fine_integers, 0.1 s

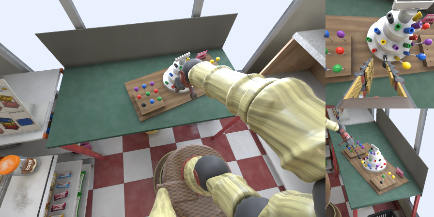R 465 36 148, 46 -3 -89, 27 -95 17, 35. Camera 34 184 722, 47 -5 -88, -11 -99 0
46478,3646,14816,29153,4691,7077,3470

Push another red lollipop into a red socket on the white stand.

47173,7776,15238,29966,4825,4689,3471
